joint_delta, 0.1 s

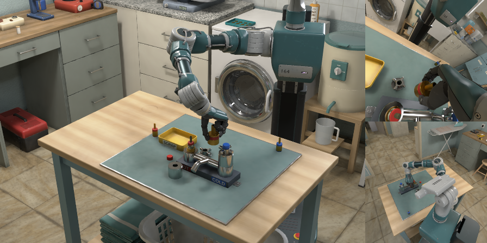R joints 107 48 -120 78 138 -93 -119, 496 -241 129, 0 1 -100, -77 64 1, 34, tips 14 20 124, 24 69 125, 7 71 125, -11 43 56, -22 42 51. Torso joints 670. Base. Camera 2014 59 1001, -85 -23 -47, -26 97 -1

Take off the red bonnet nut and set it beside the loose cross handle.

R467528517559491594595485t501515497i499493499m500493497r501500500l501499501 B500500500
